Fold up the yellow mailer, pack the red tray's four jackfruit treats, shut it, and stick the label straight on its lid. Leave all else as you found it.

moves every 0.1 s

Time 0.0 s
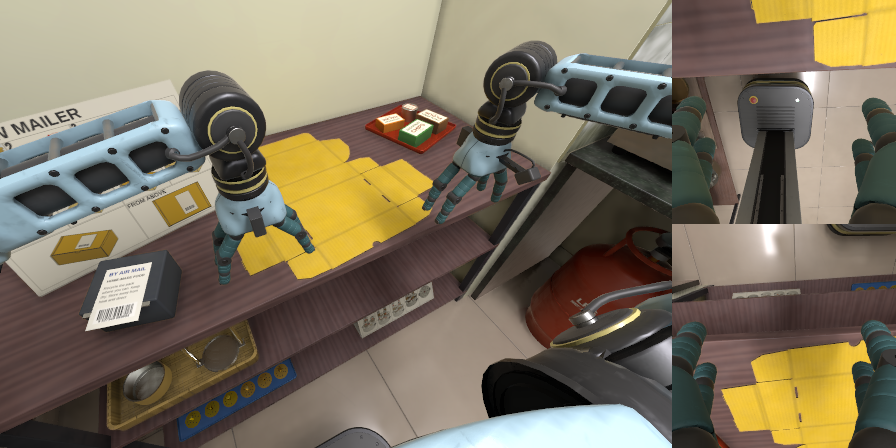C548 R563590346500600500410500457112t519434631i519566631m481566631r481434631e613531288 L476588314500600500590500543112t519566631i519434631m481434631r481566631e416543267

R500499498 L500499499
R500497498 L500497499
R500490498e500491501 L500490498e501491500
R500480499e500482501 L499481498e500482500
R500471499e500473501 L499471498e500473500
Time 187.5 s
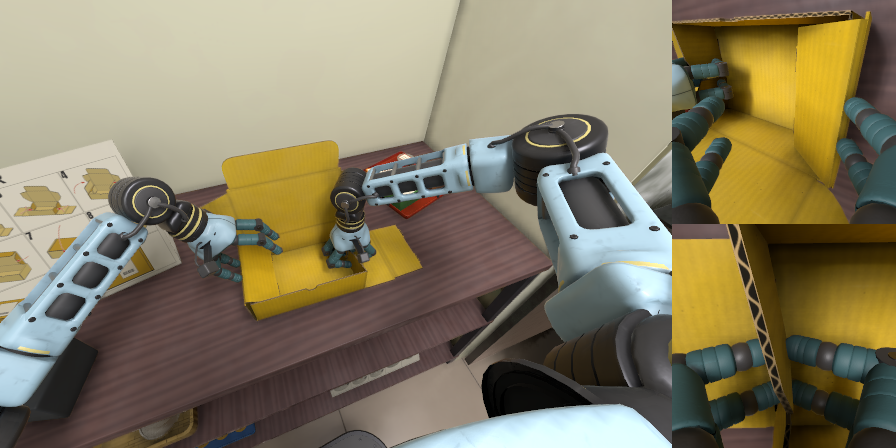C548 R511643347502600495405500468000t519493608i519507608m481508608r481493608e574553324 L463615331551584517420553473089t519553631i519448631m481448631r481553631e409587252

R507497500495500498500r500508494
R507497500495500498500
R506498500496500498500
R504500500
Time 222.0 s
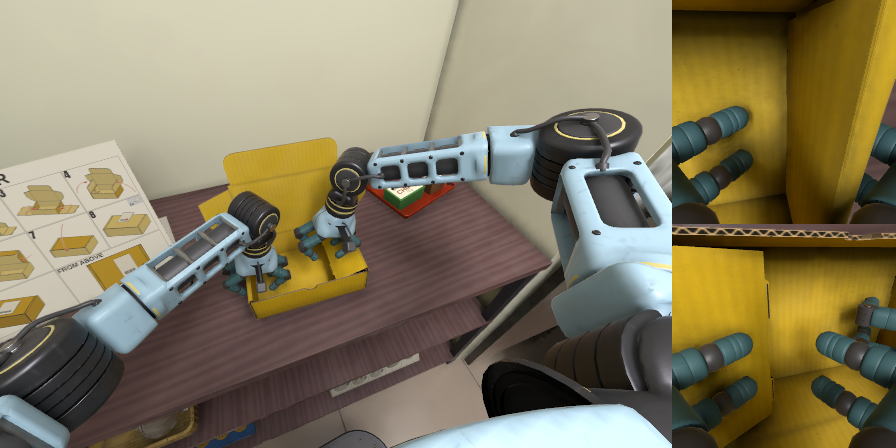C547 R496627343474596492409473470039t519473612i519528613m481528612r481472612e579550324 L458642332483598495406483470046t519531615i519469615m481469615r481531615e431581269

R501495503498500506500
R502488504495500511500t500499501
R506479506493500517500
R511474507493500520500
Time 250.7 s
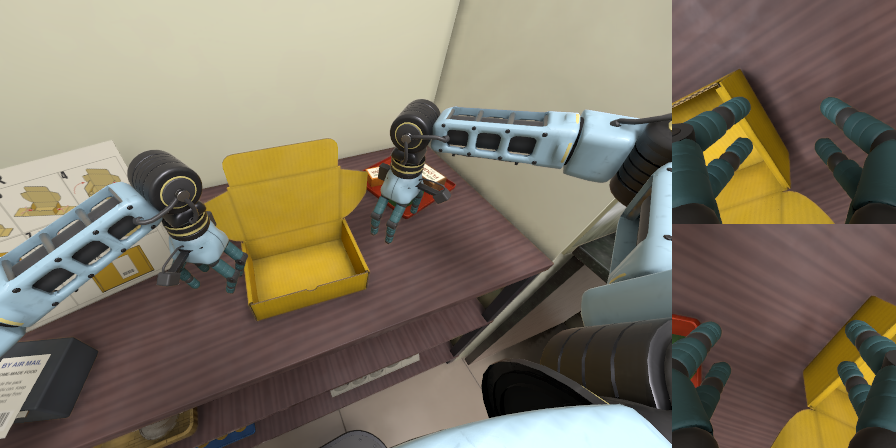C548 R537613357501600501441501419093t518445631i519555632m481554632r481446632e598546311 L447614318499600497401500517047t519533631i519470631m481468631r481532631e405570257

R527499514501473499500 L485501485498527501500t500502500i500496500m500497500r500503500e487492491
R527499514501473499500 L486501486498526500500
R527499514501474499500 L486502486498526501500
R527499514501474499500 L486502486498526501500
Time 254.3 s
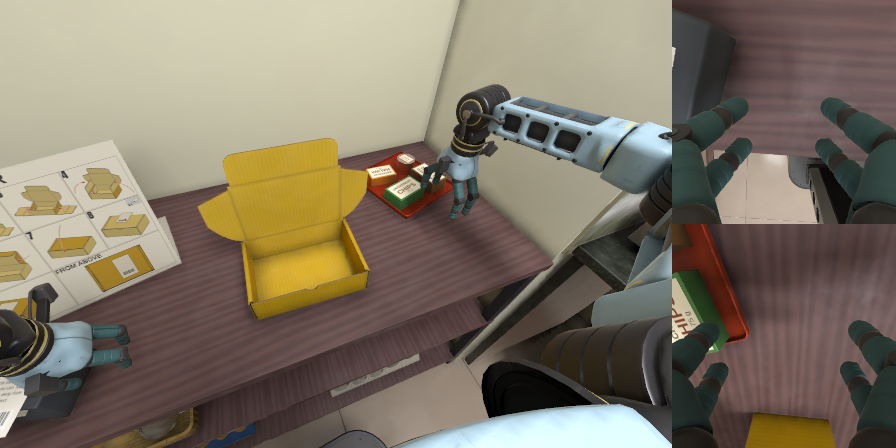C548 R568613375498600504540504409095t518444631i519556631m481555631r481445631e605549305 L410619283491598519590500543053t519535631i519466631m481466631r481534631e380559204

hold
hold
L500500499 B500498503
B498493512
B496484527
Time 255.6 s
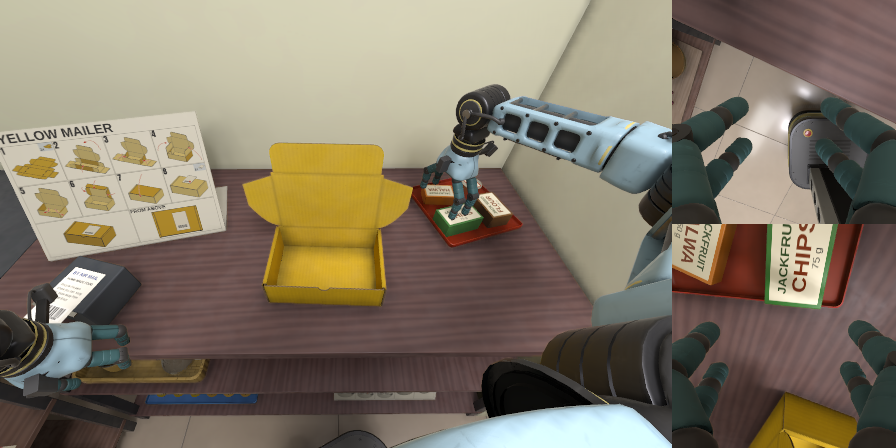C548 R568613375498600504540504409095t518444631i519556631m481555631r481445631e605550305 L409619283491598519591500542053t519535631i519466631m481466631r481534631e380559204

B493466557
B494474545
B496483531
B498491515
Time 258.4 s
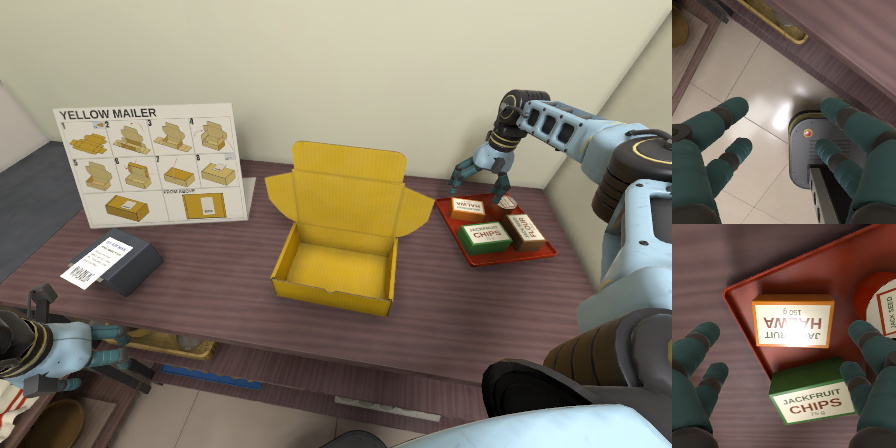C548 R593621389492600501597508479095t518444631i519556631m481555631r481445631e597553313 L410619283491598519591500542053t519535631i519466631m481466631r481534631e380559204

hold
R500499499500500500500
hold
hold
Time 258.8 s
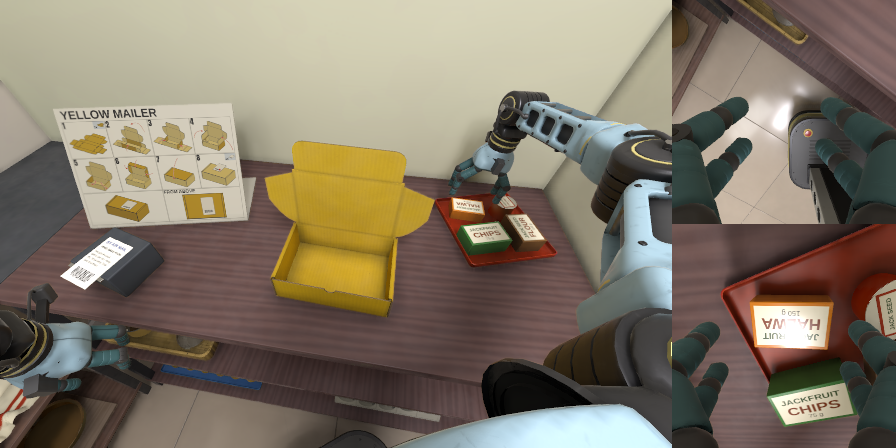C548 R593621390492600501598508479095t518444631i519556631m481555631r481445631e597553313 L410619283491598519591500542053t519535631i519466631m481466631r481534631e380559204

hold
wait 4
R499498499
hold
hold
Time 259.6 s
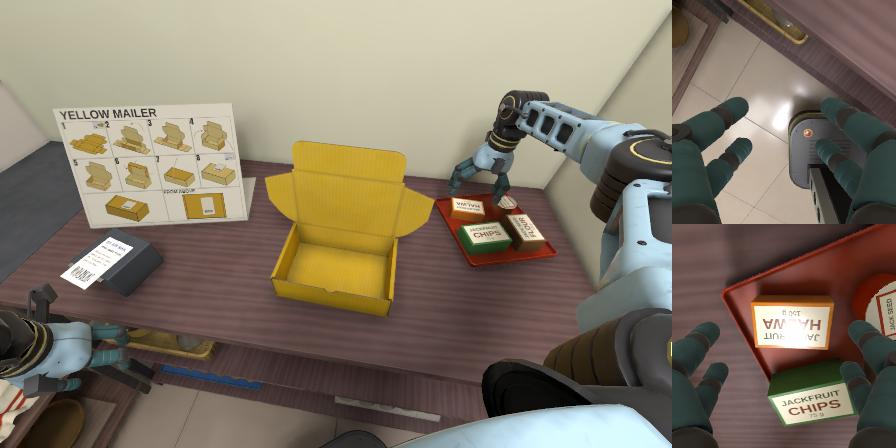C548 R593621390492600501598508479095t518444631i519556631m481555631r481445631e596553313 L410619283491598519591500542053t519535631i519466631m481466631r481534631e380559204

R500505498
R501512498
R502520498
R502525499
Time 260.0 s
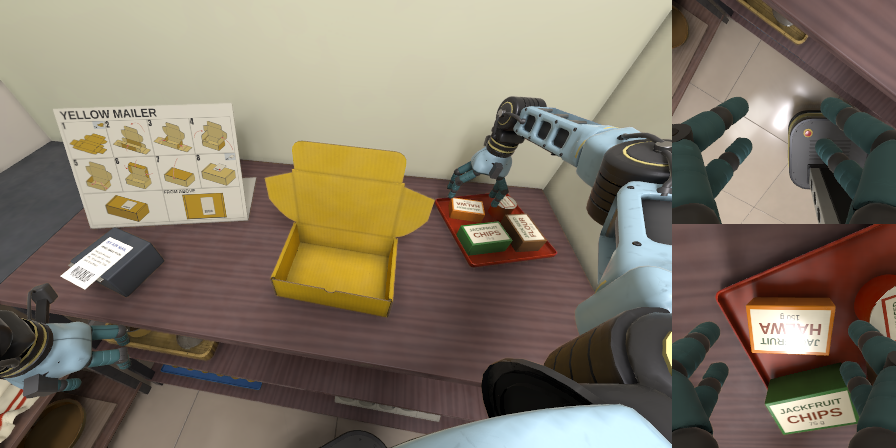C548 R594625390492600501598508479095t518444631i519556631m481555631r481445631e596554313 L410619283491598519591500542053t519535631i519466631m481466631r481534631e380559204

R501528499
R500529499
R500527498
R500522498
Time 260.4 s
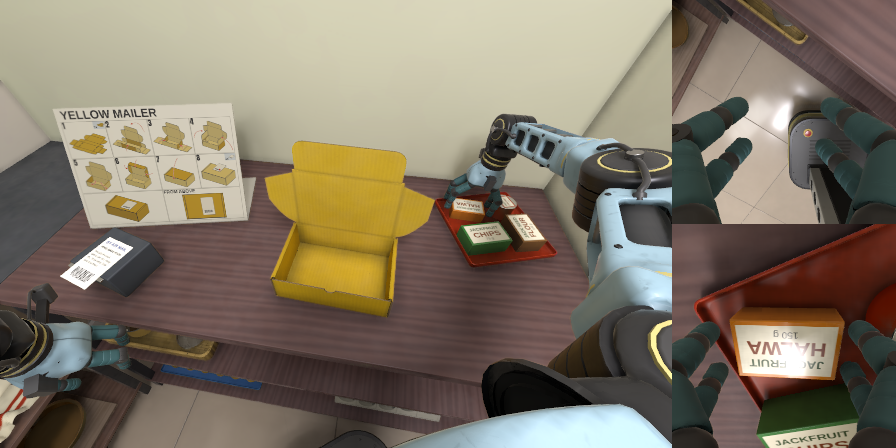C548 R594634390492600501598508479095t518444631i519556631m481555631r481445631e593558315 L410619283491598519591500542053t519535631i519466631m481466631r481534631e380559204

R500514499
hold
hold
Rt500505500i500496500m500496500r500505500
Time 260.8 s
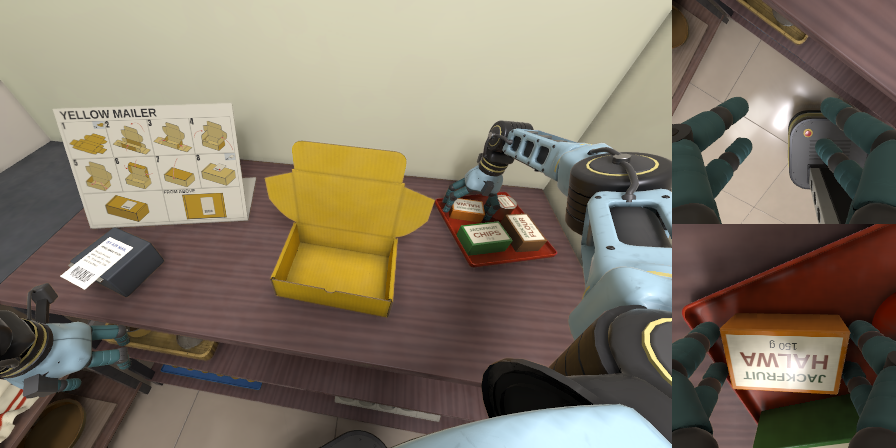C548 R594637390492600501598508479095t518445631i519556631m481555631r481445631e592560315 L410619283491598519591500542053t519535631i519466631m481466631r481534631e380559204

hold
Rt500505500i500496500m500496500
Rt500505500i500496500m500496500r500505500
Rt500505500i500495500m500495500r500505500
Rt500505500
Rt500499500i500500499m500501500r500505500
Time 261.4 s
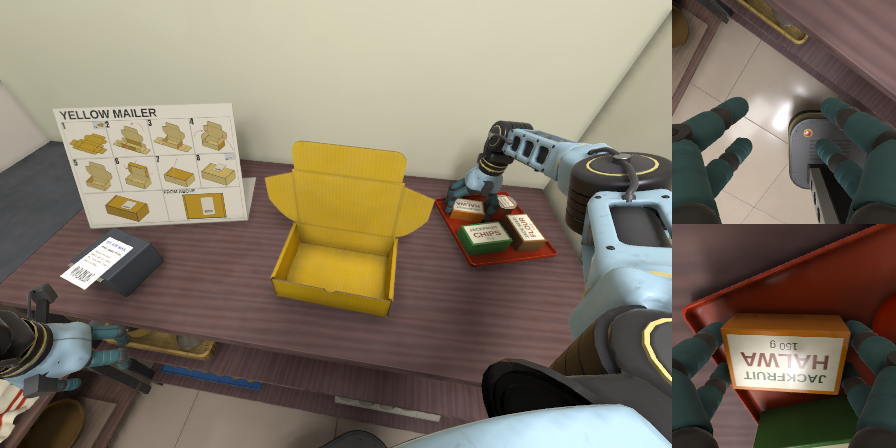C548 R594637390492600501598508479083t518452631i519551631m481551631r481452631e592560315 L410619283491598519591500542053t519535631i519466631m481466631r481534631e380559204

Rt500503500i500496500m500496500
Rt500507501i500490501m500490501r500509501
Rt500511500i500484501m500484500r500514500
Rm500485501r500514500
Rr500514500
Rt500508500
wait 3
R499484498
R499468498
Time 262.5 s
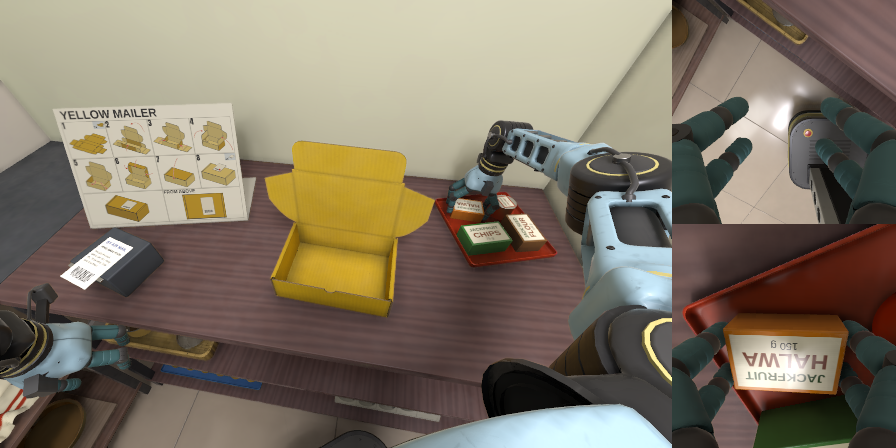C548 R594637390492600501598508479077t518455631i519548631m481548631r481455631e592560315 L410619283491598519591500542053t519535631i519466631m481466631r481534631e380559204

R498448494e517475489 Le500500502
R496437488
R490438474
R483445460
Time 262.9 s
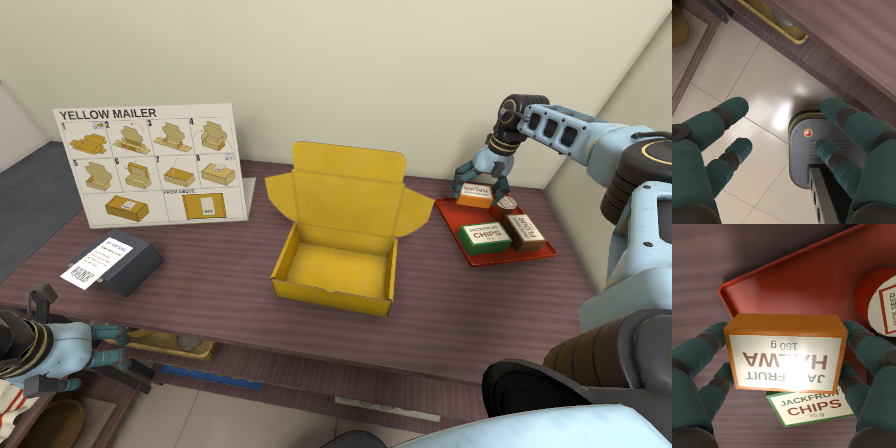C548 R593620387492600502598508479077t518455631i519548631m481548632r481455631e600552310 L410619283491598519591500542053t519535631i519466631m481466631r481534631e380559204

R477458447
R473468438
R471476434
R470479432
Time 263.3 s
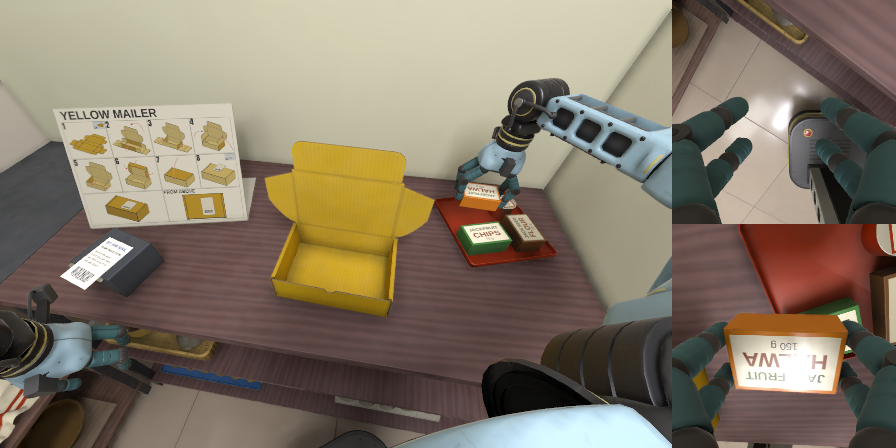C548 R585608370493600503598508479077t518455631i519548631m481548632r481455631e613552295 L409619283491598519591500542053t519535631i519466631m481466631r481534631e380559204

R469481432499499501500
R467483432
R461487436e510513473
R454492441
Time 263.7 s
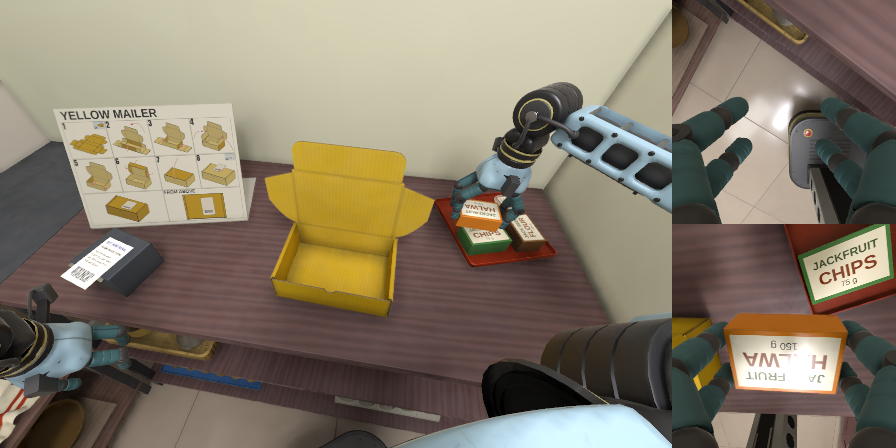C548 R575603349492600503598508480076t518455631i519548631m481547632r481455631e619556283 L409619283491598519591500542053t519535631i519466631m481466631r481534631e380560204

R446500450
R439507459
R434513468
R431516474
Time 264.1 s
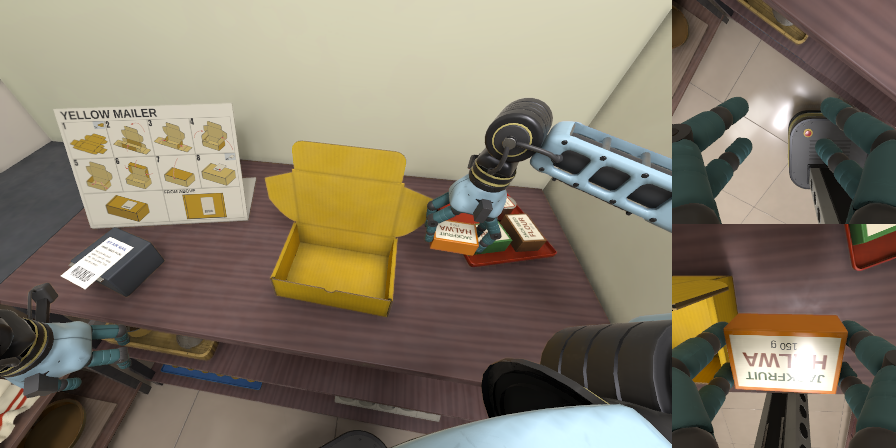C548 R560603337492600503598508480076t518455631i519548631m481547632r481455631e619556284 L409619283491598519591500542053t519535631i519466631m481466631r481534631e380560205

R429516479
R427514484
R425511489e457478558
R424509493e447478559
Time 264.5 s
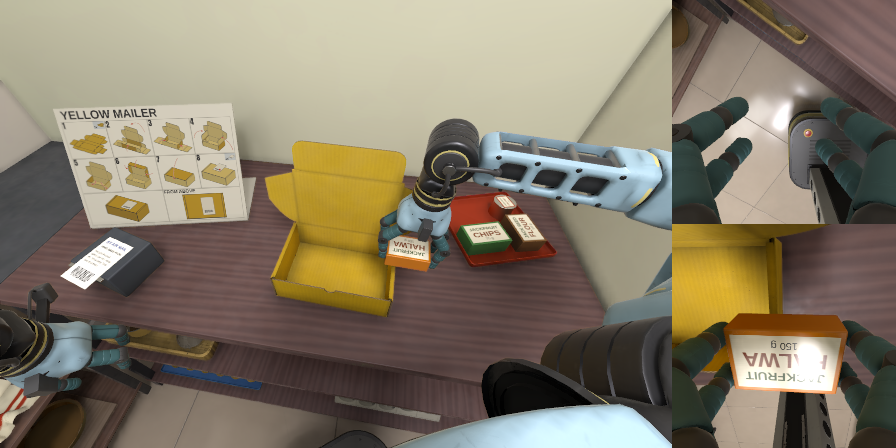C548 R535608330493600502598508480076t518455631i519548631m481547632r481455631e610551300 L409619283491598519591500542053t519535631i519466631m481466631r481534631e380559204

R424506498
R424505500
R424505501
R426506501
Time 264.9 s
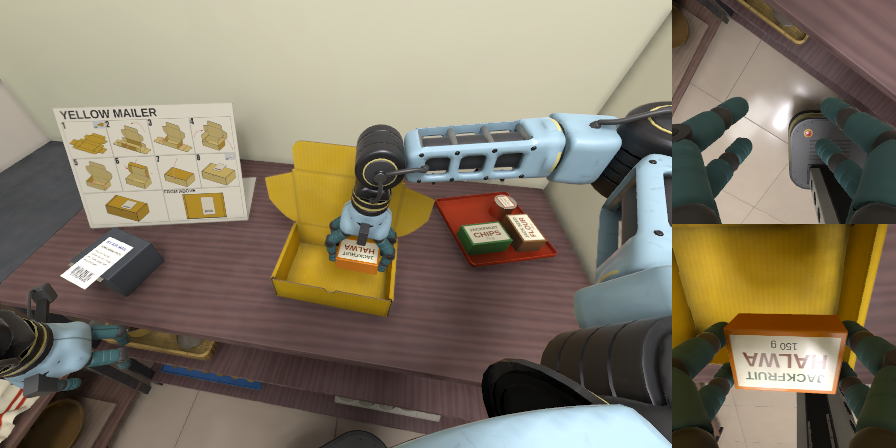C548 R514610330493600502598507480076t518455631i519547631m481547632r481455631e590545317 L410619283491598519591500542053t519535631i519466631m481466631r481534631e381559204

R435511501
R447516501
R466514500
hold
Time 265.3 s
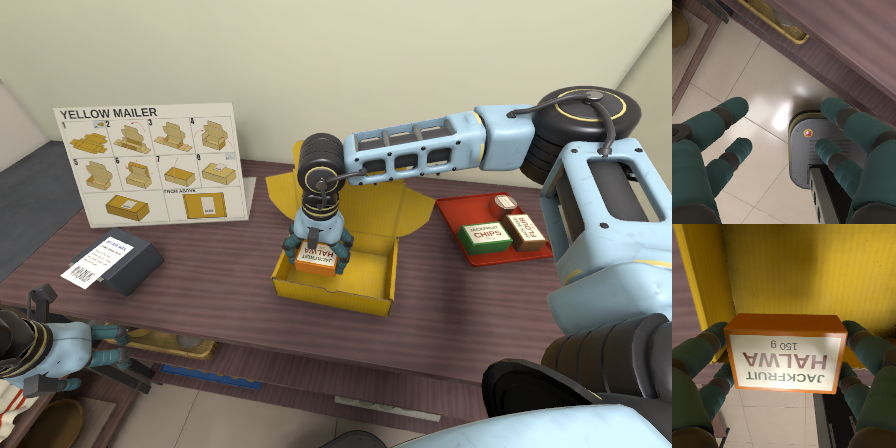C548 R494614331493600501598507480076t518455631i519547631m481547632r481455631e573545324 L410619283491598519591500542053t519535631i519466631m481466631r481534631e381559204

hold
hold
R500500499
hold
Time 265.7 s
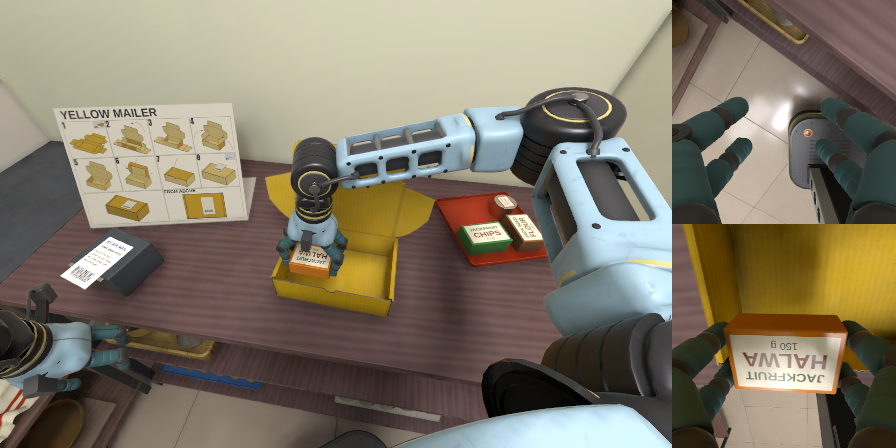C548 R492615331492600502598508480076t518455631i519547631m481547632r481455631e571545324 L410619283491598519591500542053t519535631i519466631m481466631r481534631e381559204

R501502500
R503506501
R504513501
R503519500e498505501
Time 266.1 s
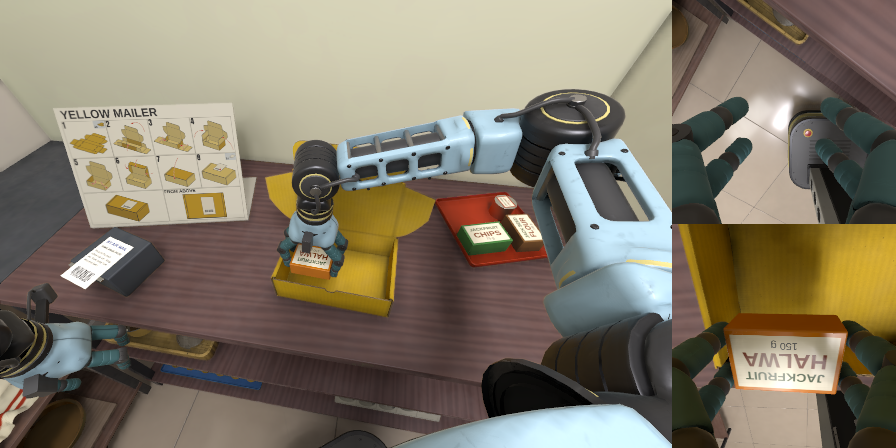C548 R492617331492600502598508480076t518455631i519547631m481547632r481455631e571546324 L410619283491598519591500542053t519535631i519466631m481466631r481534631e381559204

R502523500
R501524499
R501525499
R501525499
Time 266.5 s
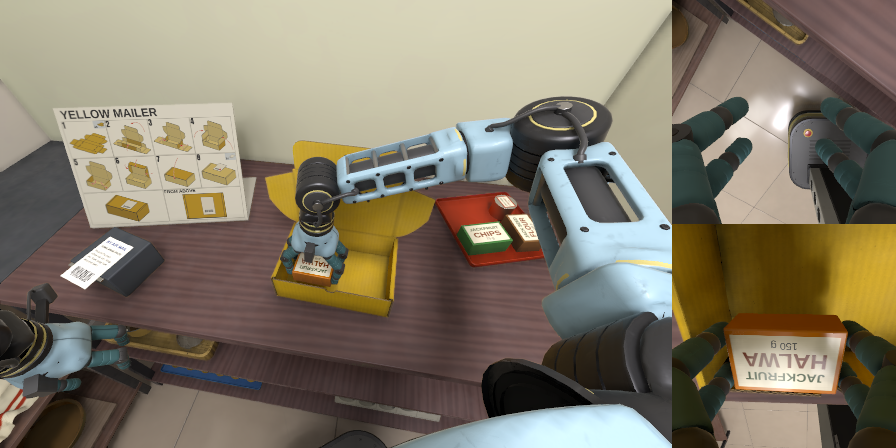C548 R492625331492600501598508480076t518455631i519547631m481547632r481455631e570548325 L410619283491598519591500542053t519535631i519466631m481466631r481534631e381559204

R501525499
R500524498
R500523498
R499521498
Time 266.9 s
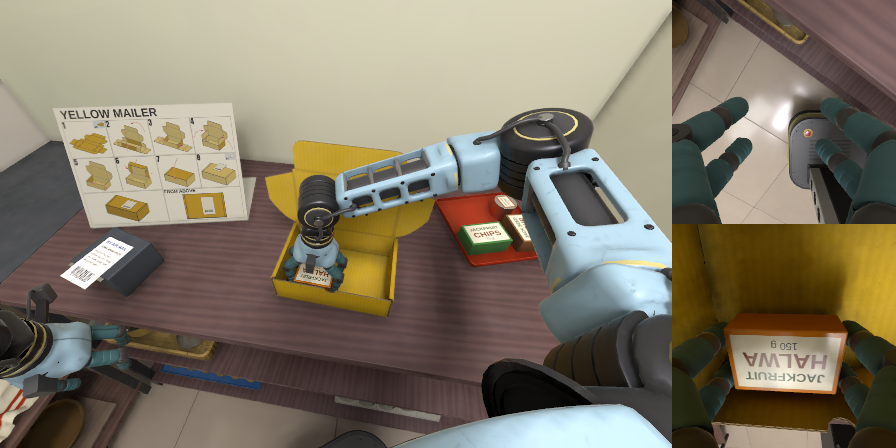C548 R492632331492600501598508480076t518455631i519547631m481547632r481455631e569552325 L410619283491598519591500542053t519535631i519466631m481466631r481534631e381559204

R499516498t500504500i500494500m500494500r500506500
Rt500499500i500499500m500499500r500499500
Rt500498500i500502500m500502500r500498500
Rt500496500i500504500m500504500r500496500
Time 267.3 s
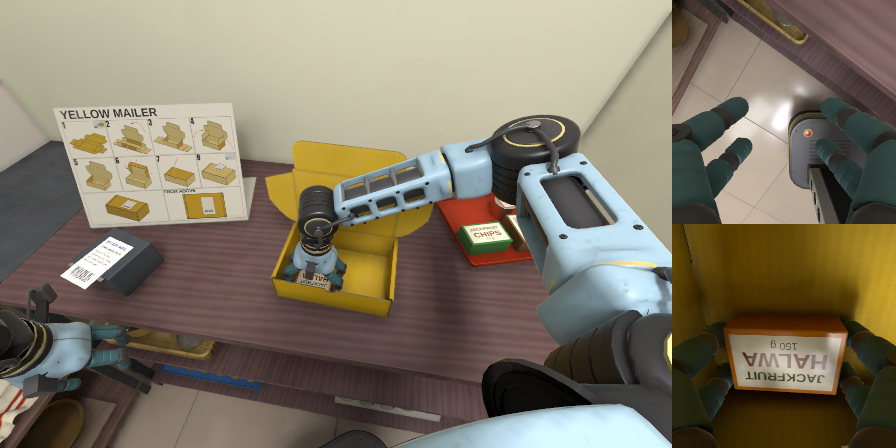C548 R492637331492600501598508480078t518454631i519548631m481548631r481454631e567554326 L410619283491598519591500542053t519535631i519466631m481466631r481534631e381559204

Rt500493500i500507500m500507500r500493500
Rt500493500i500507500m500507500
Rt500495500i500502500m500503500
Rt500499500m500500499r500498500
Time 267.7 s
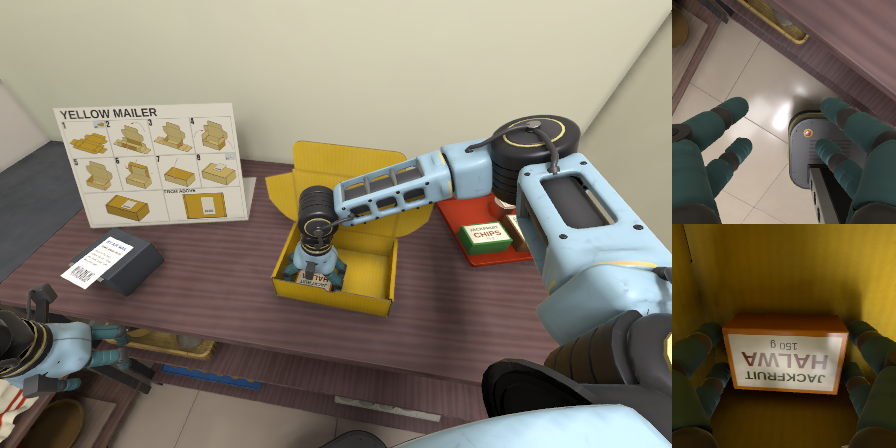C548 R492637331492600502598508480092t518446631i519554631m481554631r481447631e567554326 L410619283491598519591500542053t519535631i519466631m481466631r481534631e381559204

Rm500498500
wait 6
R501500500
R502501500
hold
hold
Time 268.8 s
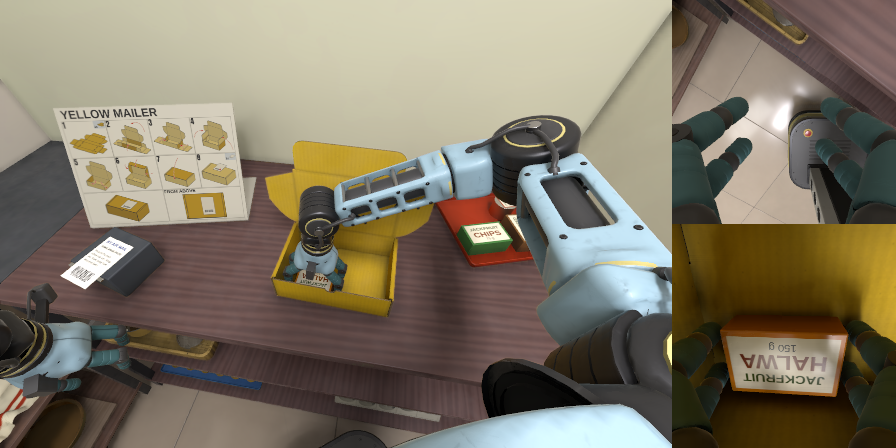C548 R492638331492600502598508480091t518447631i519553631m481553631r481447631e568554326 L410619283491598519591500542053t519535631i519466631m481466631r481534631e381559204

hold
hold
R500490500
R500481500
R501473500
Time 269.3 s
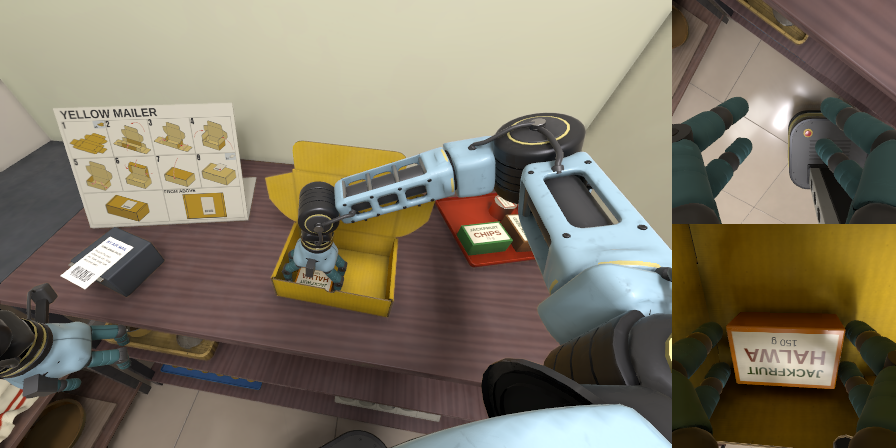C548 R492634331492600502598508480091t518447631i519553631m481553631r481447631e568553325 L410619283491598519591500542053t519535631i519466631m481466631r481534631e381559204

R501469499
R501460499e506480498
R502452499500501500500
R509450499500508499500
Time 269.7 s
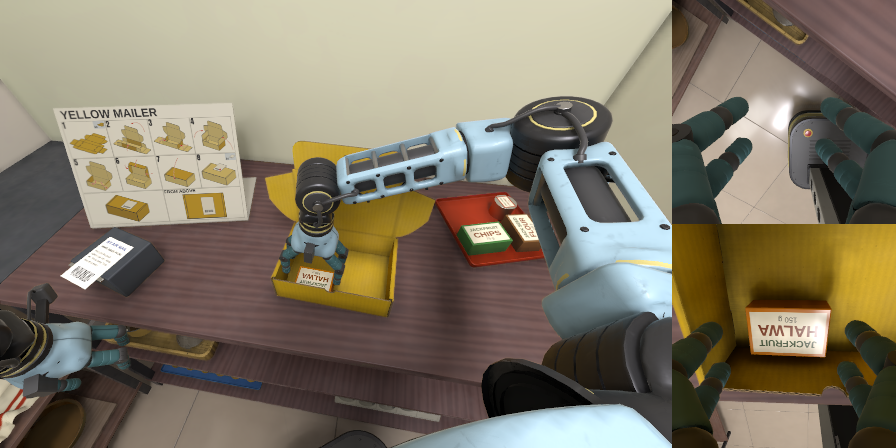C548 R492624331492600502598509480091t518447631i519553631m481553631r481447631e570548325 L410619283491598519591500542053t519535631i519466631m481466631r481534631e381559204

R518455497499516498500t500505500i500496500m500496500r500504500
R529466497499523497500
R538478497498526497500t500505500i500496500r500504500
R544488497498527497500t500505500i500496500m500496500r500504500
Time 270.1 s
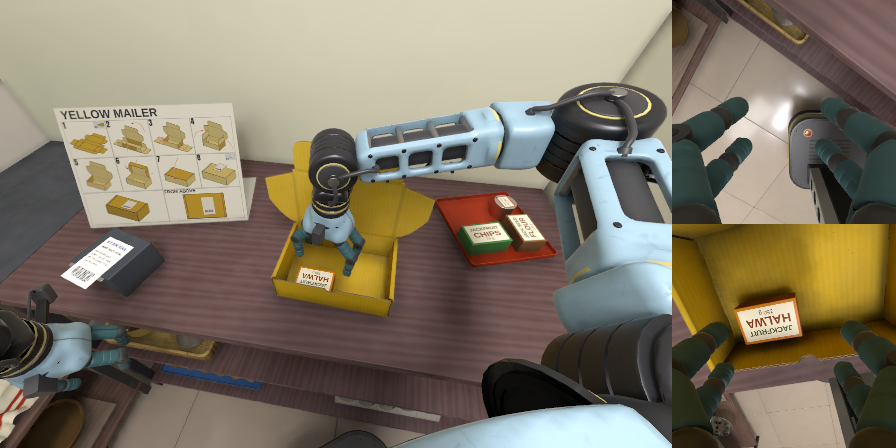C548 R501611331494600503590506457082t518452631i519550631m481550631r481450631e578543322 L410619283491598519591500542053t519535631i519466631m481466631r481534631e381559204

R547494497498527497500t500504500i500496500m500496500r500504500
R549497496498527497500i500496500m500496500r500504500
R549498496498527497500t500502500i500498500m500498500r500502500
R549499496498527497500t500506500i500492500m500493500r500508500
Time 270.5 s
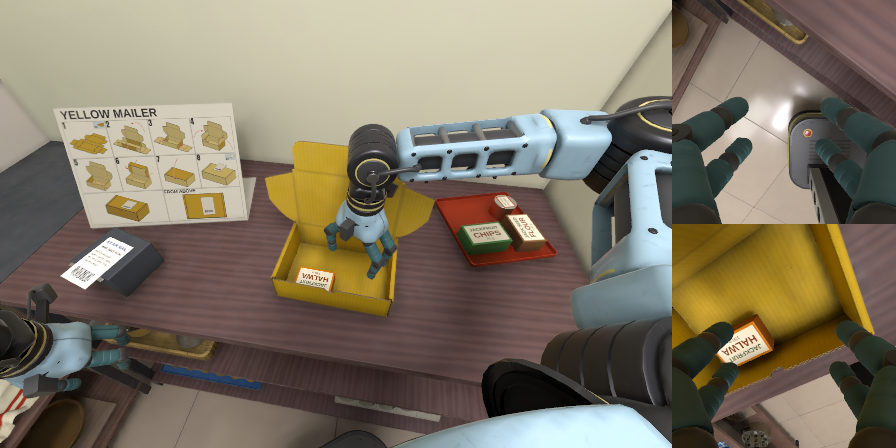C548 R514610330497600502577504436075t518455631i519547631m481546631r481453631e591544317 L410619283491598519591500542053t519535631i519466631m481466631r481534631e381559204

R549499497498527498500t500502500i500498500m500498500r500502500
R549499497498527498500t500499500
R549499496498527498500
R549500495497527498500
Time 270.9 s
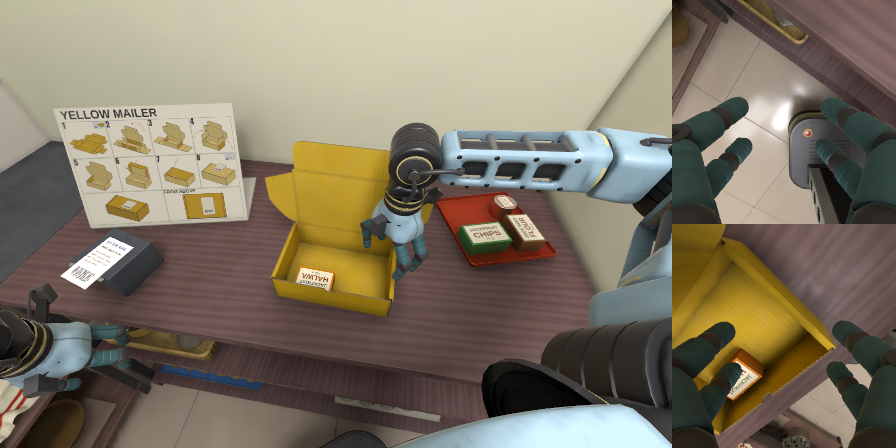C548 R531609329499600500552501414072t518456631i519544631m481544631r481456631e603548307 L410619283491598519591500542053t519535631i519466631m481466631r481534631e380559204

R548500495497527498500
R548501494497527498500
R548501494497527498500
R549501495497527498500
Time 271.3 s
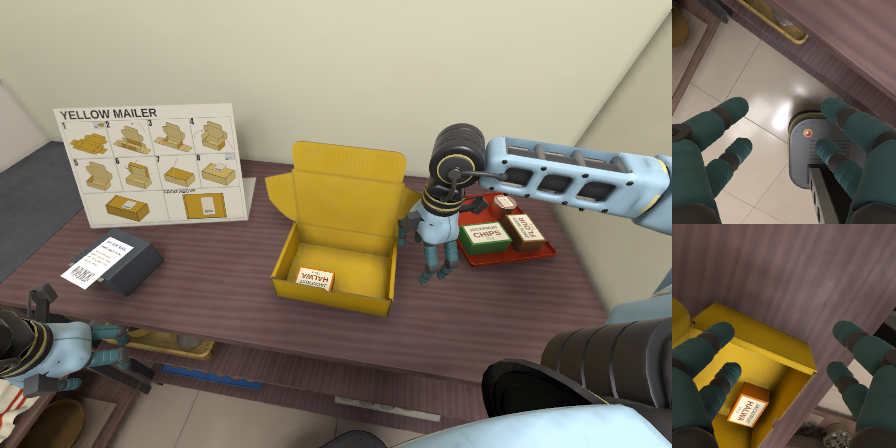C548 R546609328500600497525497403073t518455631i519544631m481544631r481456631e613552296 L410619283491598519591500542053t519535631i519466631m481466631r481534631e380559204

R549502497497527498500
R549502502497527498500e517516463
R548502506497528499500
R546501511497528499500
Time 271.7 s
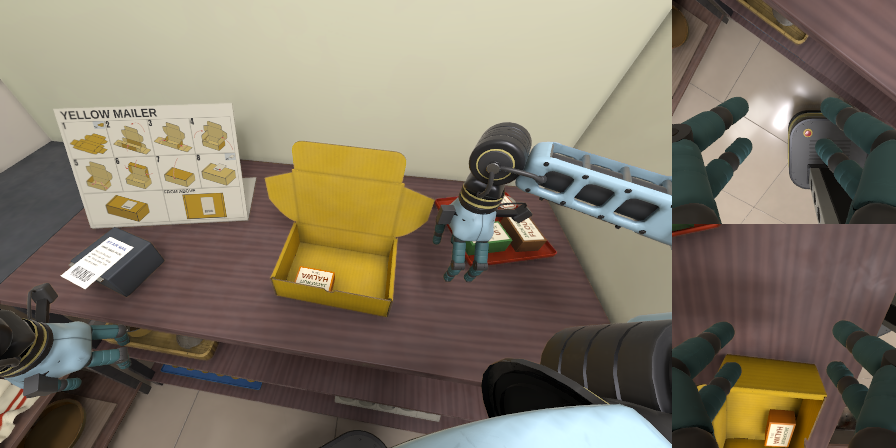C548 R561610329500600494495494400073t518455631i519544631m481544631r481456631e619557284 L409619283491598519591500542053t519535631i519466631m481466631r481534631e380559204

R545502515497527500500
R544501520497527500500
R543502522497527500500
R542501524498527500500
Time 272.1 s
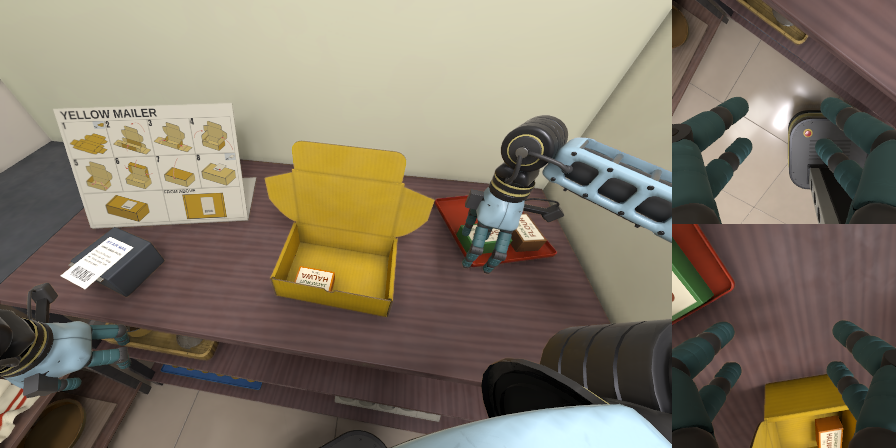C548 R575610335497600491466490407073t518455631i519544631m481544631r481456631e621559278 L409619283491598519591500542053t519535631i519466631m481466631r481534631e380559204

R541501525498527500500
R540501526498527500500e499501503
R540501526498527500500
R540501526498526501500
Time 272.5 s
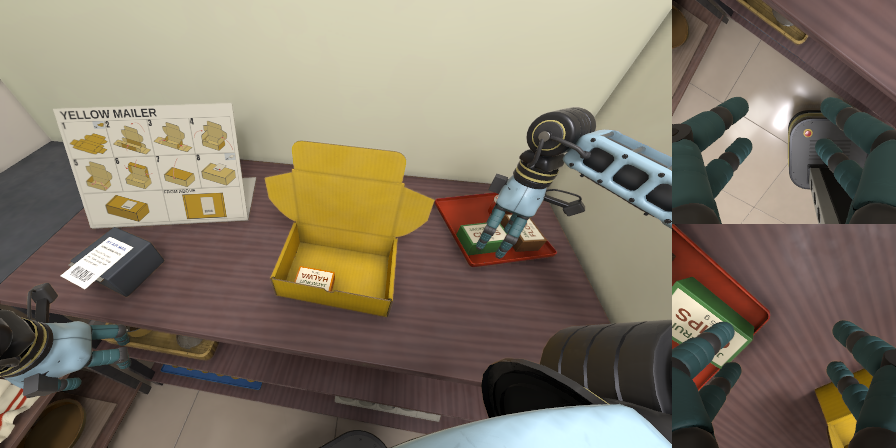C548 R587611344493599489440487421073t518455631i519544631m481544631r481456631e621559278 L409618283491598519591500542053t519535631i519466631m481466631r481534631e380559204

R540500526499526501500
R540500526499527501500
R541500526499527501500
R541501526499527501500
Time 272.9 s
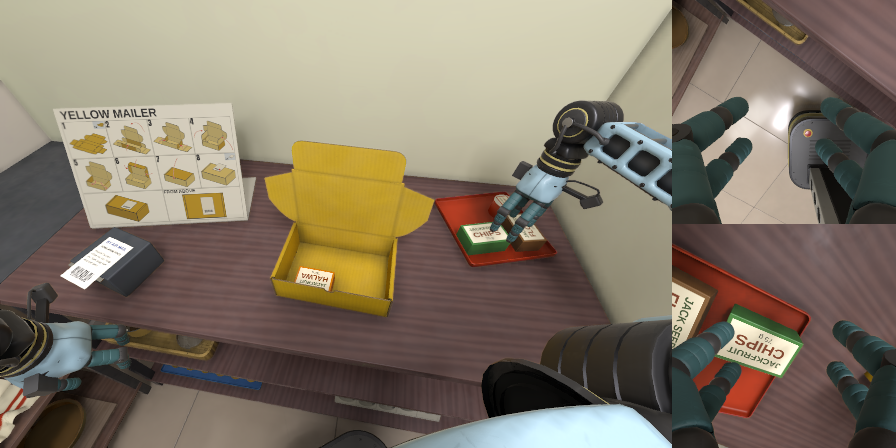C548 R600611352487599490420484442073t518455631i519544631m481544631r481456631e620558281 L409618283491598519591500542053t519535631i519466631m481466631r481534631e380559204

R540501526499527501500
R540501526499527501500
R540501525500527501500
R540504525500527501500
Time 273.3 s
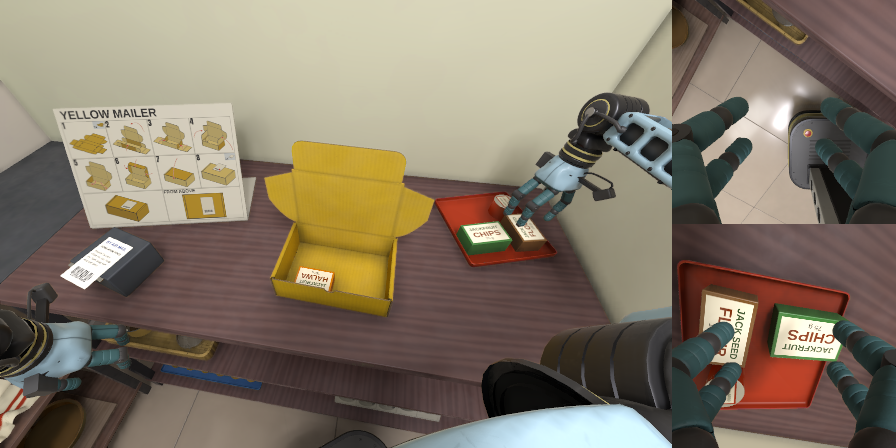C548 R613612361483598492407481468073t518455631i519544631m481544631r481456631e617555287 L409618283491598519591500542053t519535631i519466631m481466631r481534631e380559204

R538508524500526501500
R531517520500521501500
R523523515501516500500
R513520508
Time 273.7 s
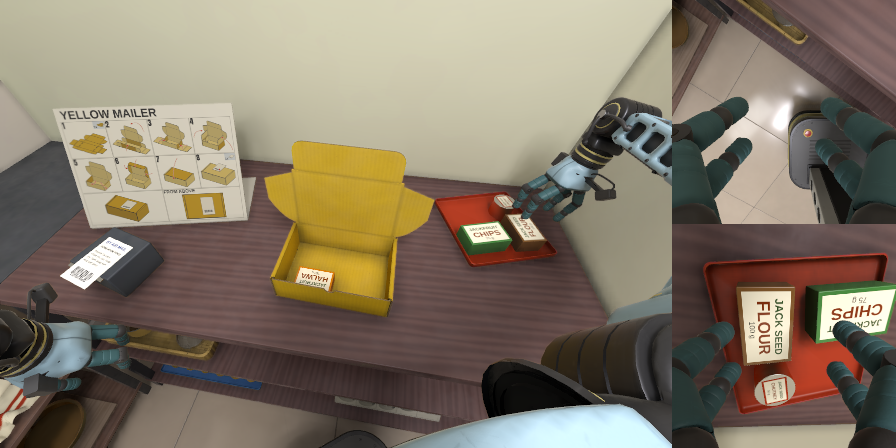C548 R622617367479598496403479490073t518455631i519544631m481544631r481456631e613553295 L409618283491598519591500542053t519535631i519466631m481466631r481534631e380559204

R506512504
hold
hold
R500499499500500500500
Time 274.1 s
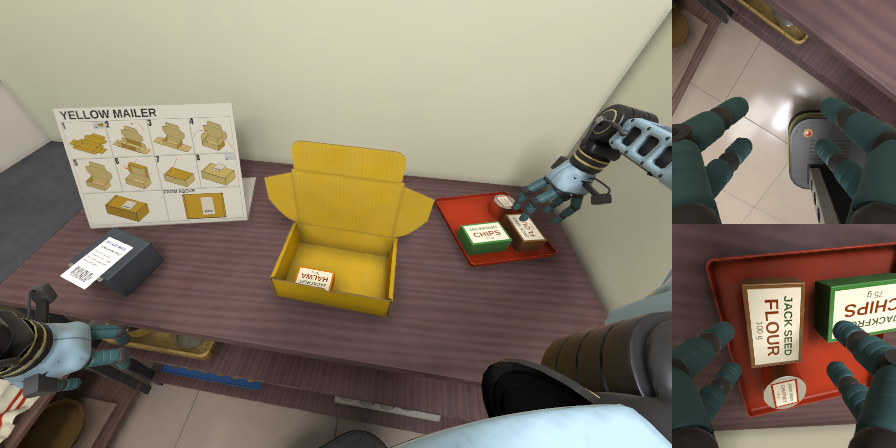C548 R623619368480598497402480492073t518455631i519544631m481544631r481456631e612554297 L409618283491598519591500542053t519535631i519466631m481466631r481534631e380559204

hold
hold
hold
R498505499
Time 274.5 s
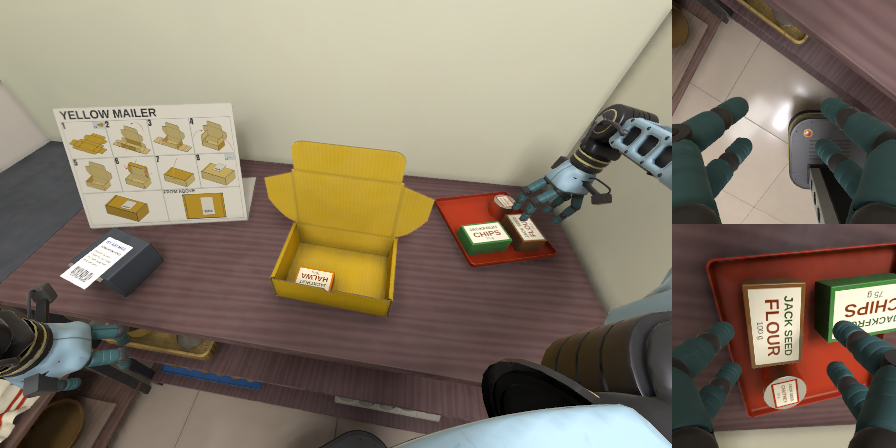C548 R623619368480598497402480492073t518455631i519544631m481544631r481456631e612554297 L409618283491598519591500542053t519535631i519466631m481466631r481534631e380559204

R498512499
R497521498
R498526498
R499528498
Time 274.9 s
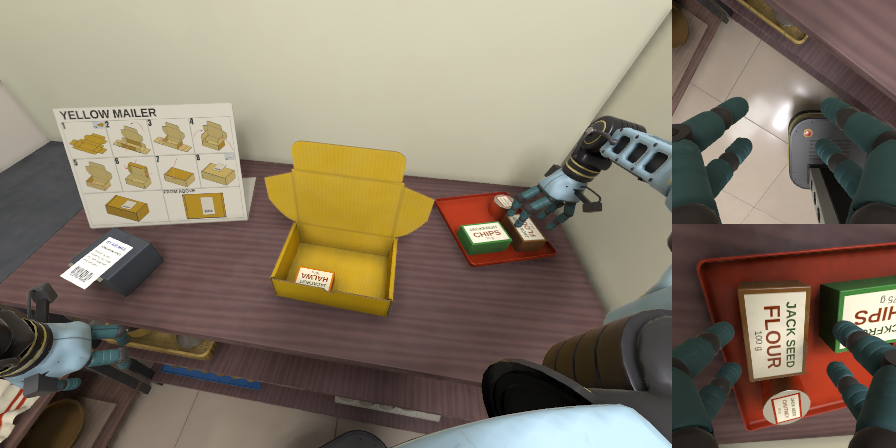C548 R623626368480598497402480492073t518455631i519544631m481544631r481456631e611554298 L409618283491598519591500542053t519535631i519466631m481466631r481534631e380559204

R499528499
R500526499
R500522499
R500514499
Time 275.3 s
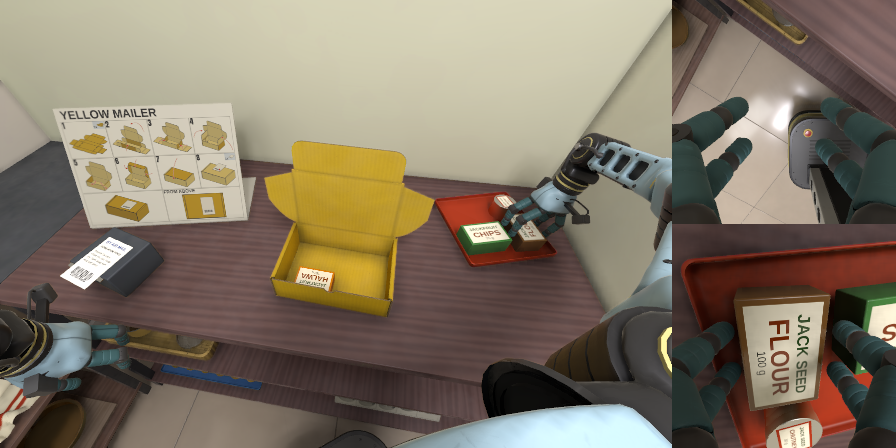C548 R623634368480598497402480492073t518455631i519544631m481544631r481456631e609556301 L409618283491598519591500542053t519535631i519466631m481466631r481534631e380559204

hold
hold
Rt500505500i500496500m500496500r500504500
R499499499
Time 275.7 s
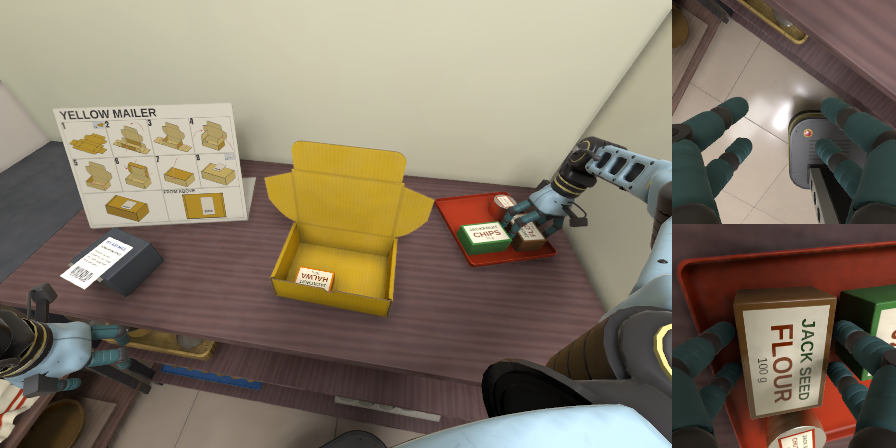C548 R623636368480598497402480492072t518456631i519544631m481544631r481456631e608557301 L409618283491598519591500542053t519535631i519466631m481466631r481534631e380559204

Rt500505500i500496500r500504500
Rt500505500i500495500m500496500r500505500
Rt500505500i500495500m500496500r500505500
Rt500505500m500496500
